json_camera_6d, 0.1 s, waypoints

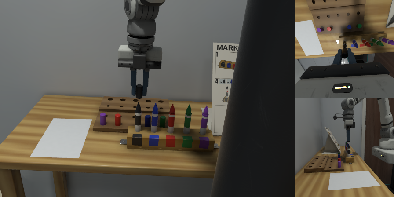R -23 -21 734, -4 90 43, 100 4 0, 18. Base. Camera 463, 4 -90 -43
{"arm": {"position": [-0.023, -0.021, 0.734], "rotation": [0.015, -0.425, 0.905, 0.999, 0.042, 0.003], "gripper": 0.018}, "base": [0.000, 0.000, 0.000]}

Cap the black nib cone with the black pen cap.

{"arm": {"position": [-0.023, -0.020, 0.735], "rotation": [0.016, -0.422, 0.907, 0.999, 0.040, 0.001], "gripper": 0.000}, "base": [0.001, 0.000, 0.000]}
